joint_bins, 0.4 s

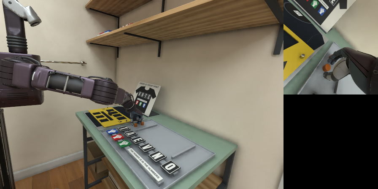R joints 80 37 -101 89 47 -52 65, 595 -122 829, 0 0 -100, 100 10 0, 31, tips 13 18 104, 20 61 105, 6 61 105, -8 34 56, -18 33 50. Torso joints 626. Camera 180 -808 1186, 53 82 -21, 84 -53 6

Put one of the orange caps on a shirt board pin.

126 127 128 127 126 129 129 97 128 128 128 128 128 128 128 128 128 128 128 128 128 128 128 128
